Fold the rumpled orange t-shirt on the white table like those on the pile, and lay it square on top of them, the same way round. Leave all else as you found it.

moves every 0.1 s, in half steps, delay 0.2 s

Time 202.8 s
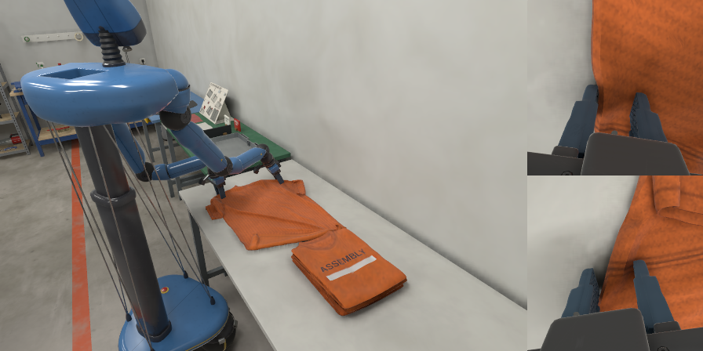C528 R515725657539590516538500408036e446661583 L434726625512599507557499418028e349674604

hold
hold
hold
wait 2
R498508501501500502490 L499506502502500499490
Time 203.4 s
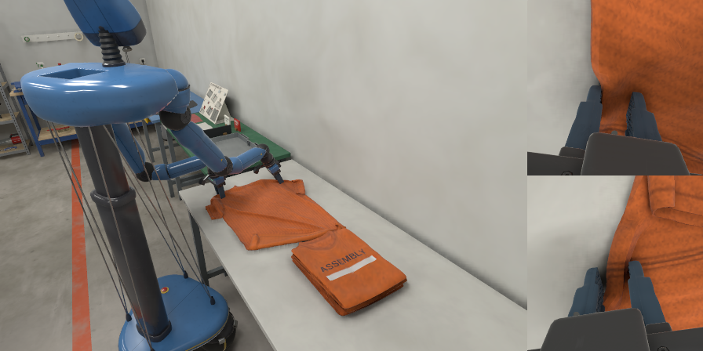C528 R515725657540590516538500407028e446661583 L434726625512599508557500418027e349674604

hold
L499506502501500502500
hold
R498510501498500501500
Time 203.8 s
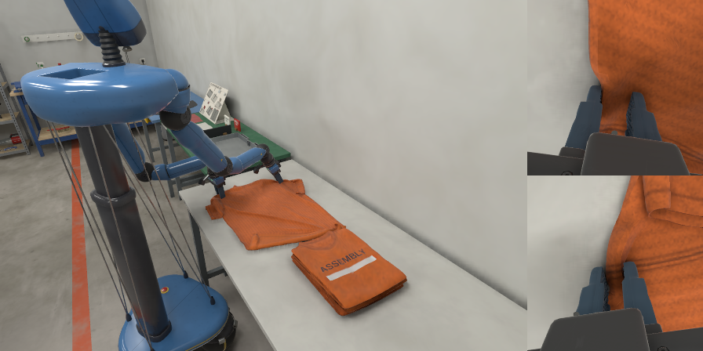C528 R515725657539590517538500407018e446661583 L434726625512599508557499418027e349674604

hold
R498508501501500502491 L497506503501500502491
R498508501501500502491 L499506502501500502491
R498510501501500502491
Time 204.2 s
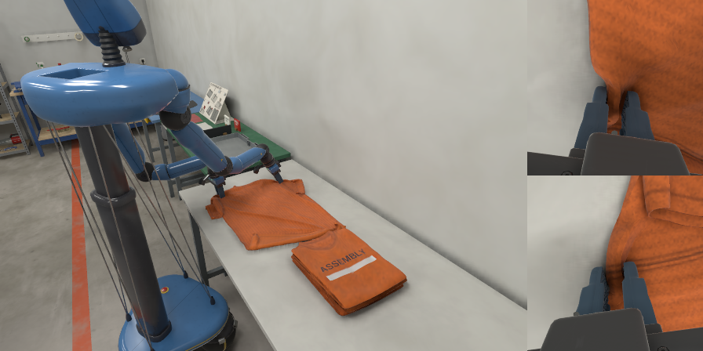C528 R515725657540590516538500407018e446661584 L434726625512599508557500418018e349674604

hold
hold
R498510501498500501495
R498510499498500501495
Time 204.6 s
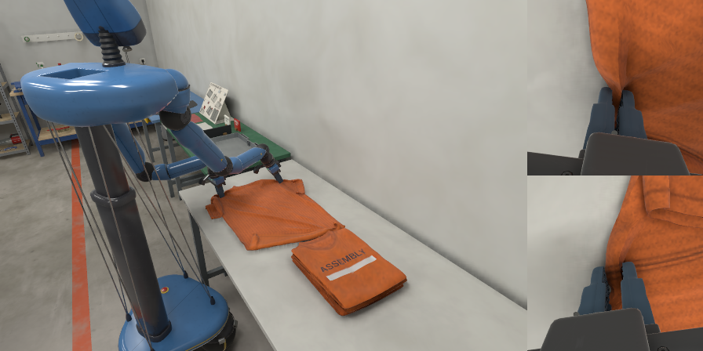C528 R515725657539590516538500407010e446661583 L434726625511599508557500418008e349674604

R499510498501500502500
hold
hold
hold
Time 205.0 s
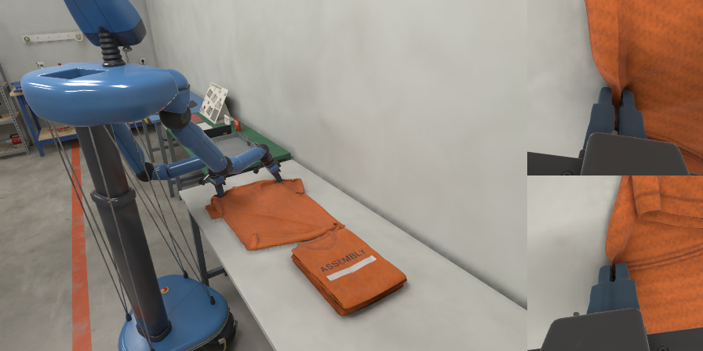C528 R515725657540590516538500407003e446661583 L434726625511599508557500418008e349674604

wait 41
R496500501 L497498505
R495490504498498501500 L495486505
R491474507498496501500 L494472508502500499495
R488460510500496500500 L490460509
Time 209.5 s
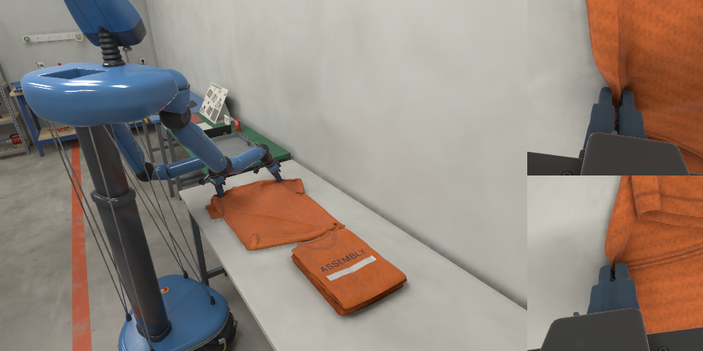C528 R515725657539590517538501407003e446661583 L433726625511599508557500418008e349674604

R485456513500496500500 L488458510
R484460517499494498500 L486460510
R481464522499494498500 L484464515
R481470526500494500500 L482470518
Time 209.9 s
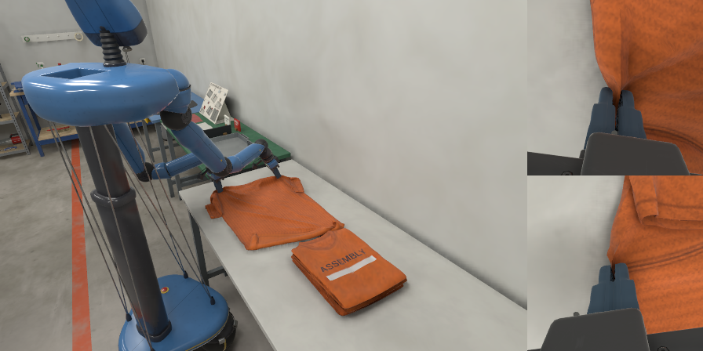C528 R513718659539591517541500409003e445662583 L432719627512599508557500418005e348674604

R478482531502494499500 L479482521
R473492535501494498500 L477494523
R473500535501494498500 L476500526
R473502537501494498500 L476504526
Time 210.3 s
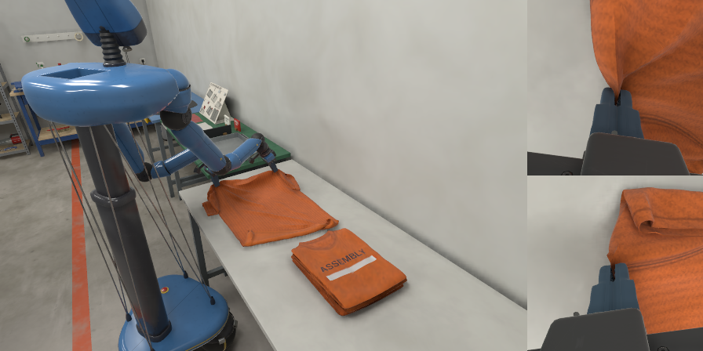C528 R508712665539590519545500411003e443661586 L428712631512599508557500418004e347675605

R473506537501496498500 L476508526
R473510537501496498500 L478510525
R477512536501496498500 L480512524
R476516534502496499500 L482516524
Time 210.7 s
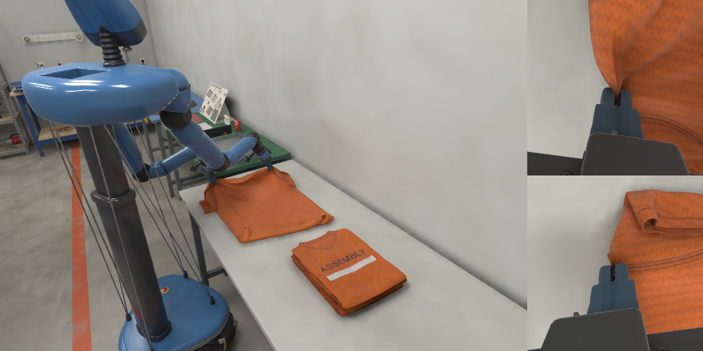C528 R502712673540589521548500412003e442659590 L423713636511599508557500418004e343675605

R480522531502496499500 L483524521
R482530526500496500500 L485530519
R485534521500496500500 L488536516
R487536520 L490536515
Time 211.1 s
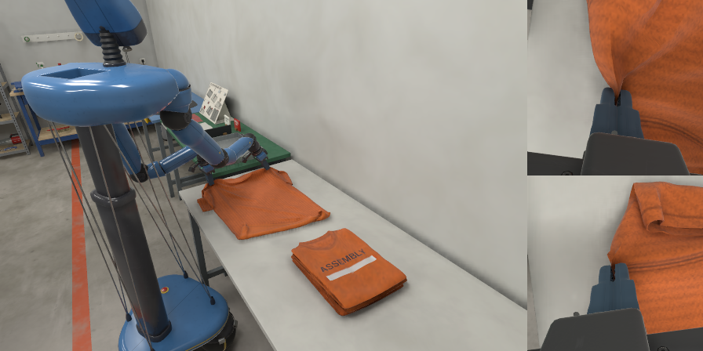C528 R497716681540589523551500414003e441655595 L419717642511599508557500418004e340676605

R492530515500498500500 L493530510
R495522510 L496522507
L497514503
R498506501
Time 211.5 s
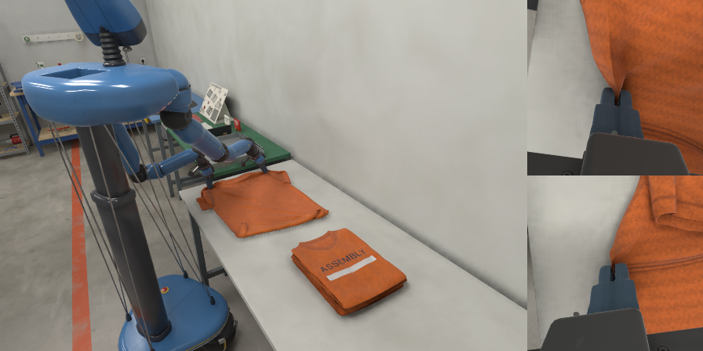C528 R495724685540589524553499415003e441651600 L416724645511599508557500418004e338676605

hold
hold
hold
hold
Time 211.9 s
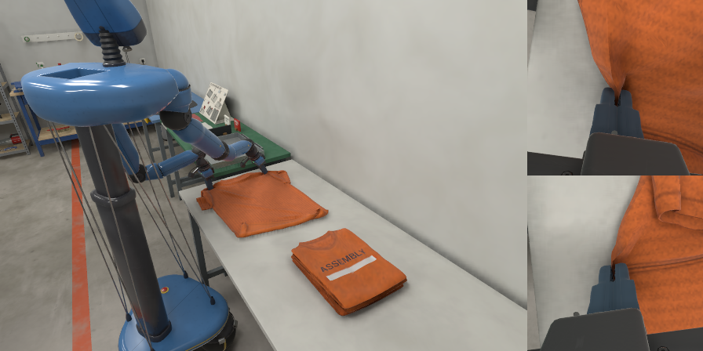C528 R494725686540589524553499415003e441649602 L416726646512599509557500418004e338676605

R500500500500498500537 L499500498501500502536
R500498500
L500498500
R500498500
R500496500 L500496500
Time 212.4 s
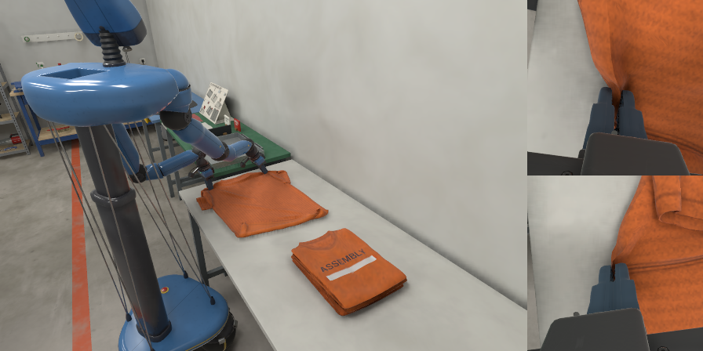C528 R494725686539589524554499416003e441650601 L416726645511599509557501418016e338676605

R500494500 L500496500
R499496498 L499494498
R499494498 L500492500
R497484497499500502500 L500486500
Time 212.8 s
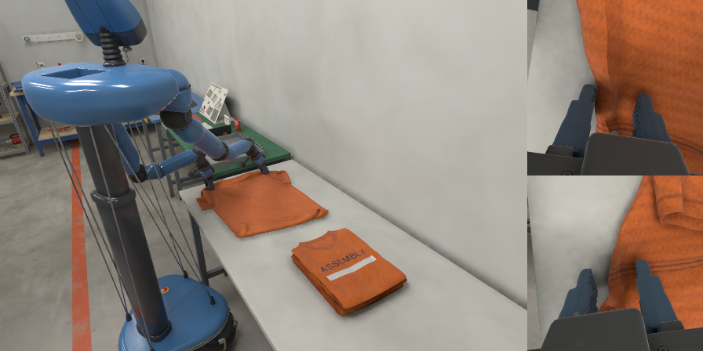C528 R494724686539589524554499416040e441650601 L416725646511599509557501418040e338676605

R495468495498500507500 L498472501
R489442491496500509500 L495450497
R483426484493498510500 L493436498
R477446477492488509500 L487452498501510502500
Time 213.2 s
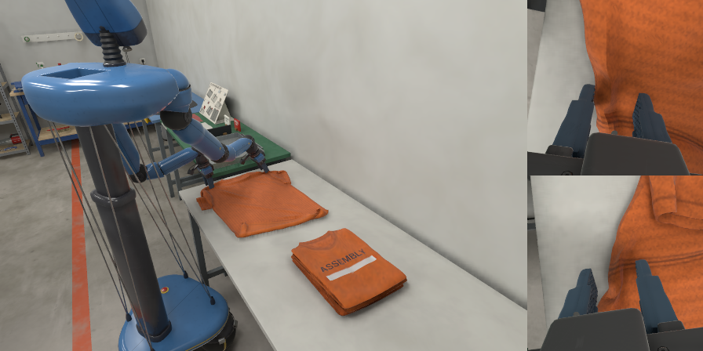C528 R494719685536590523553500415040e441652599 L416720646511599509557501418040e339676605

R474474476493478504500 L483476499501520502500
R473490472492472502500 L479490500501524504500
R471494471492470502500 L475494499501526504500
R468496468494470500500 L470496498501528504500
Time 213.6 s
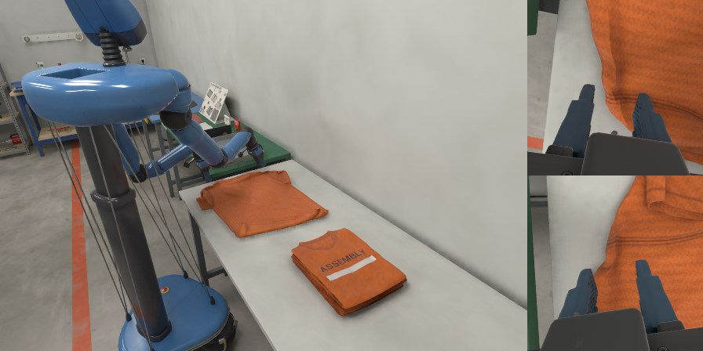C528 R488709680529593522563499422040e439656595 L413711645511599508549502413040e338676606

R467494466494470500503 L466494497503528503500
R464494462494470500500 L462494496504528505500
R461496459494470500500 L458496498504526505500
R458498456494470502500 L453496497503526503500
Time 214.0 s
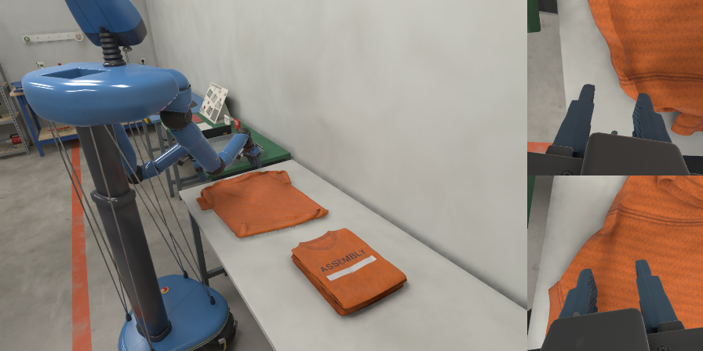C528 R481707673524594524579495439040e436662587 L406710645510599508529504405040e334677604

R458498454494470502500 L449496498501528504500
R455498451494470500500 L445496497501528504500
R452498447492468500500 L441496496503526503500
R449498444492470500500 L435496498504526505500
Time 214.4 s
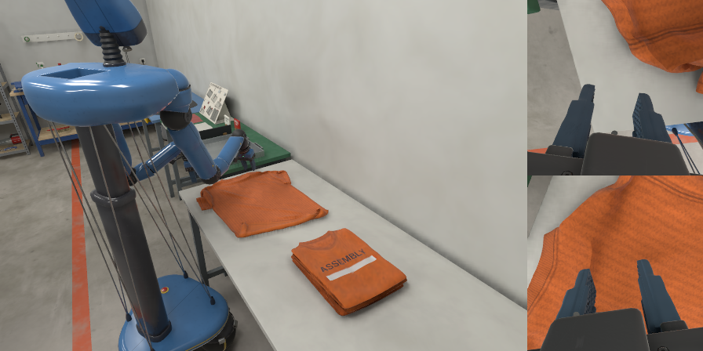C528 R472707663518595525591493460043e432668578 L395709645509599507508507401040e327677600

R447498440494470500503 L433498498504526505500
R444500437494470502500 L429498498501526504500
R443500433494470502500 L424498497501526504500
R441500432494470500500 L420498496504526505500
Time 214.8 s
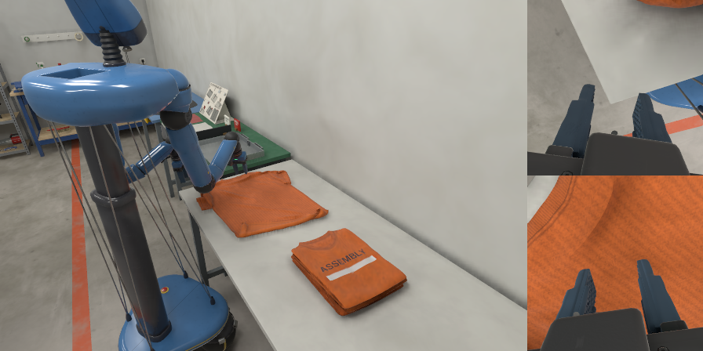C528 R460706651512596524598492483043e426673567 L381709644508599508488509401040e318677594

R438500430494470500500 L418498497504528505500
R438500428492472502500 L418498497503526503500
R438500428492472502500 L416500497503524503500
R438500428494472500500 L416500497504524505500
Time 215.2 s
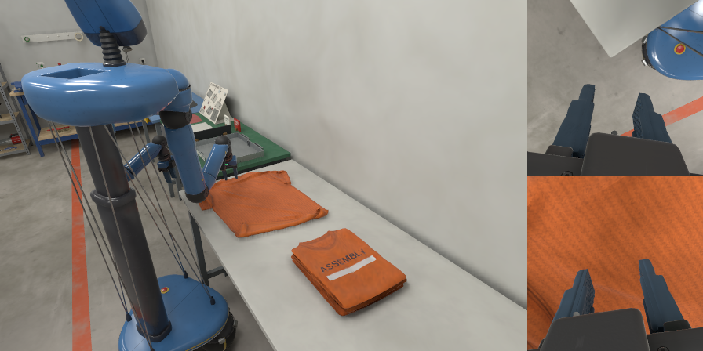C528 R447706635507597522599491506046e420677553 L363708644507599508467510406040e310675583

R442500429496474499500 L418500497504522505500
R452500443496480501500 L432500497501518504500
R466502460496486501500 L454498499501512504500
R482502480 L475500501
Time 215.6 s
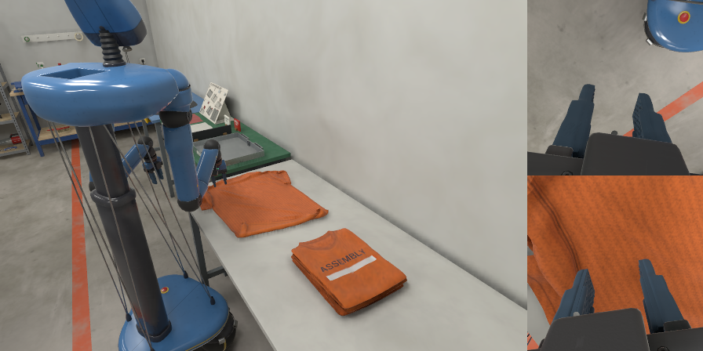C528 R433706620503598519596492526046e415677538 L345708643506599508451510413040e310671568

L492502502501502502500
hold
hold
hold
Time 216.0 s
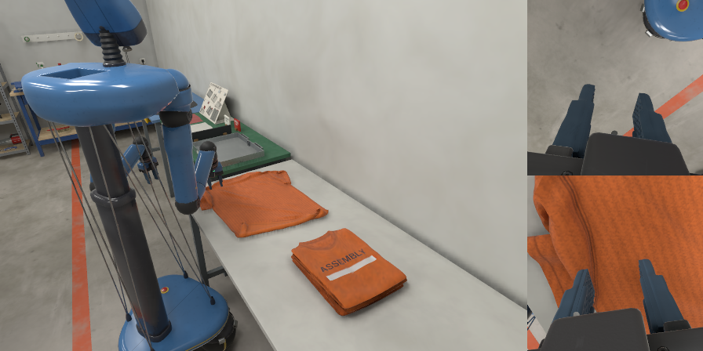C528 R430706616502598518595492531046e414677532 L340708643505599509447510416040e313670564

hold
L498498501
hold
hold
hold
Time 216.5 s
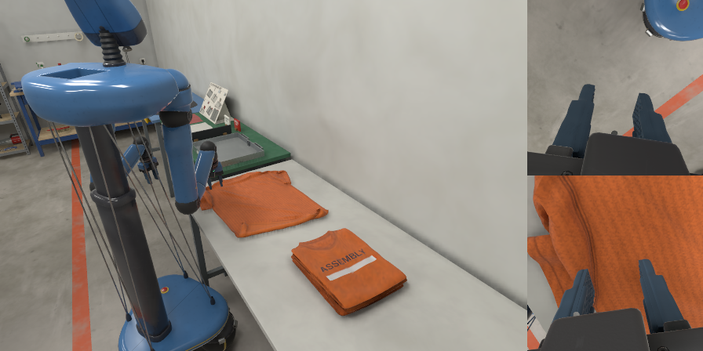C528 R430706616502598518595492531046e414677533 L340708643505599509447510416040e313670564

B500499497
B499496487
B498491473
B496487459
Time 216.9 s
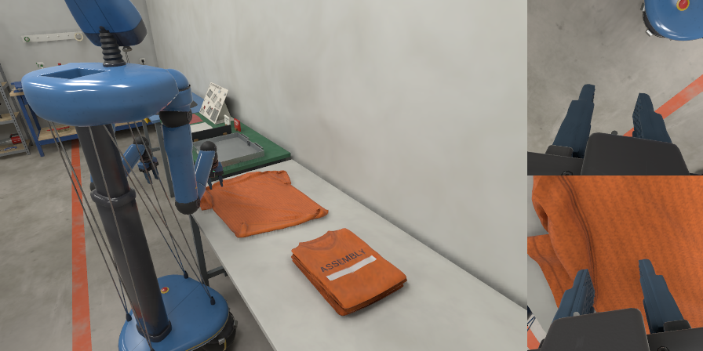C528 R431706616502598518595492530046e414677532 L341708643505599509447510416040e314670564

B495483447
R503500495 B494480438
B494478432
B494477429
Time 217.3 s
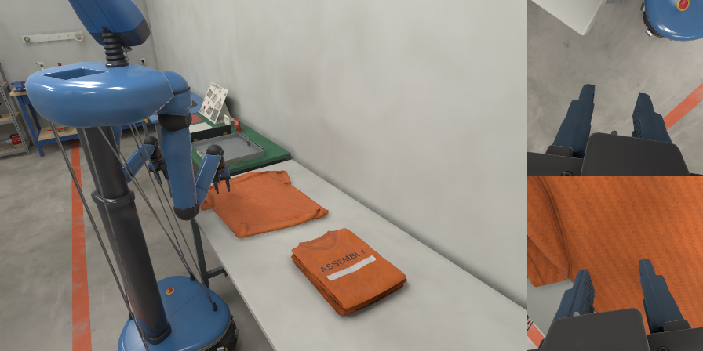C528 R443706600505598517598492516046e415677522 L358708640506600508436510424040e319670566

B493477428
B493478431
B494480438
B496483446
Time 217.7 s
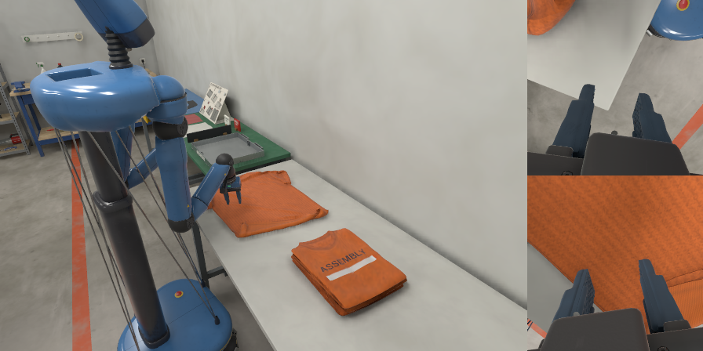C528 R458706572508598516600493495046e414677502 L384708630507600506421510440040e329670566

B496487457
B497491471
B499495485
hold
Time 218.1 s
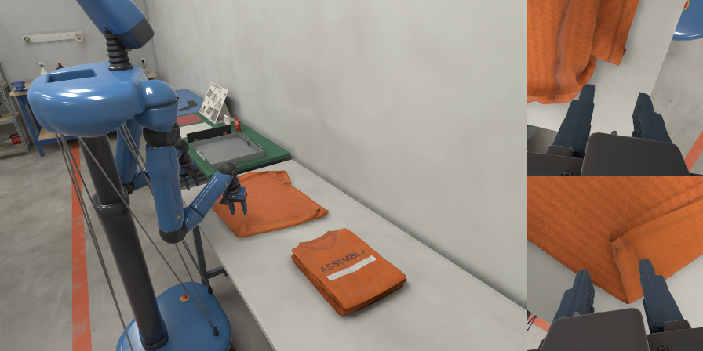C528 R464706551510598515598493480046e409677488 L400708619508600505413510453040e337670565

hold
hold
hold
hold
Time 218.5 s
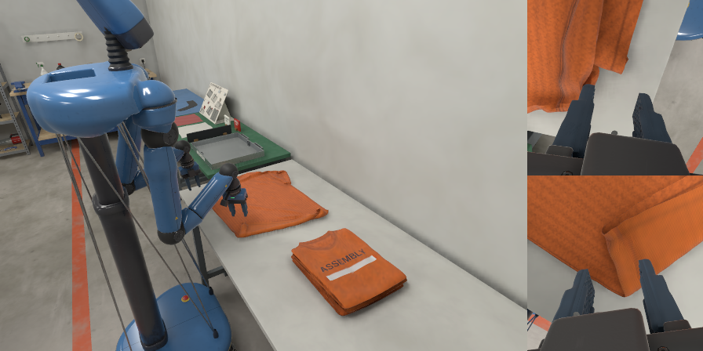C528 R465706550511598514597492478046e409677486 L401708619509600505412510454040e338670564

R502510506499500502500 L504510493499500502500
R502520516497500505500 L507524488497500505497
R504534522496500509500 L508542485494502508500
R504548522495500510497 L510552485493502510500
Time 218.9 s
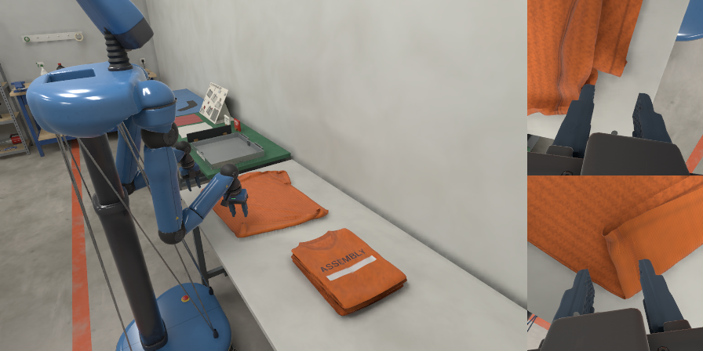C528 R465708551510599513597494478046e409677486 L402710618507600505412509454040e338670565

R502556516496502507500 L507558490494500508500
R501556510499502504500 L503556495497500505500
R501546502501500502500 L499544496
R499532498 L499530498
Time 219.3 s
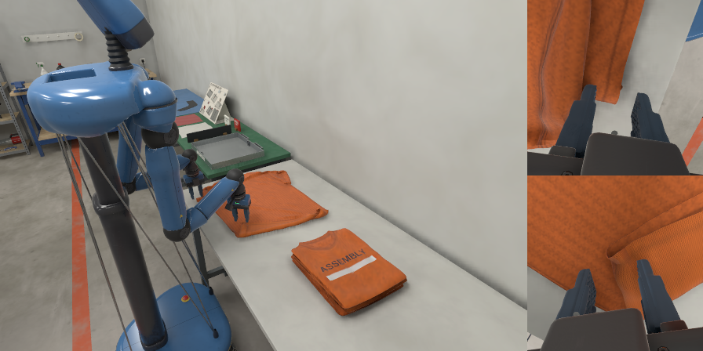C528 R466719555503599510597499477043e412677490 L403722615501600500411501454037e338671569

R500516500 L499516498
hold
R501500502
hold
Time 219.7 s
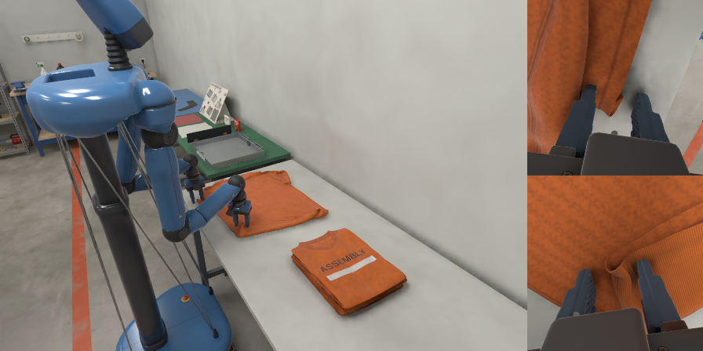C528 R466725555503599510597500478043e412677489 L403726615501600501411501454037e337671569

hold
R500500500500500500493 L498506499499500502494
hold
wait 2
R500500500500500500492 L498506499499500502494
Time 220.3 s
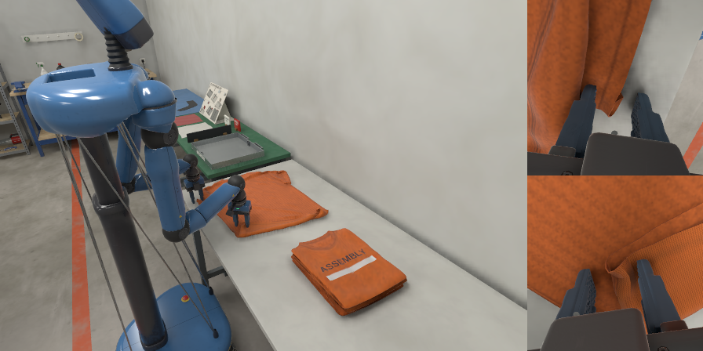C528 R466725555503599510597500478043e412677489 L403726615501600501411501454036e337671569

hold
L498506499499500502497
hold
R501500502500500500492 L498506499499500502496
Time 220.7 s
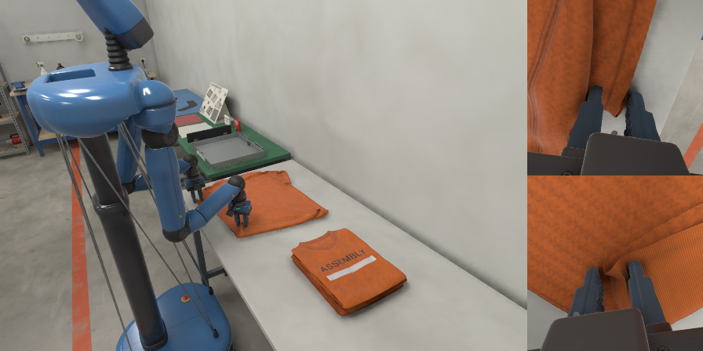C528 R466725555503599510597500478028e412677489 L403726615501600501411501454025e337671569

hold
hold
hold
R500500500500500500492 L496506499499500502493
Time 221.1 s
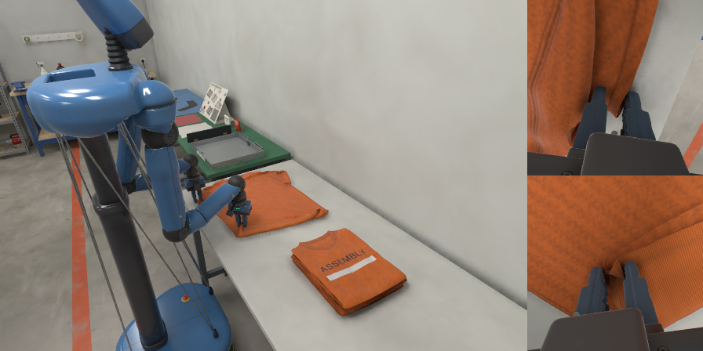C528 R466725555503599510597500478020e412677489 L404726615501600501411501454019e337671569

hold
L498506499
hold
R500500500500500500494 L498506499499500502494
R500500500500500500494 L498506499499500502494
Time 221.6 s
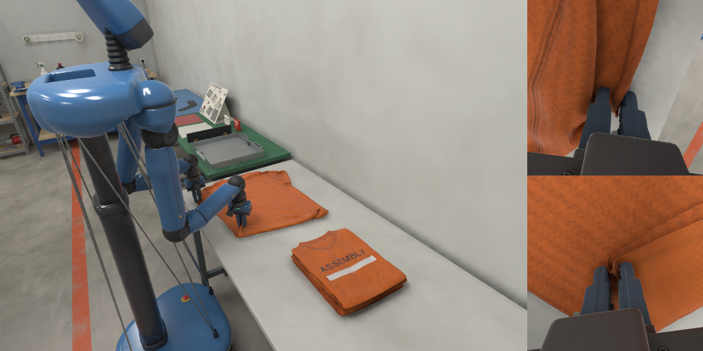C528 R466725555503599510597500478012e412677489 L403726615501600500411501454013e338671569

hold
hold
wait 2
L498506499500500500500
hold
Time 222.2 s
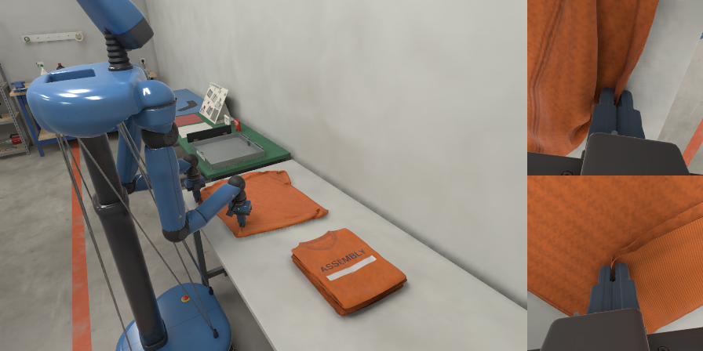C528 R466725555503599511597500478003e412677489 L403726615500600500411500454006e338671569

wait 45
L498504499
hold
hold
R499494496500508500500 L498500499
R500486492500516500500 L497496497500500500500
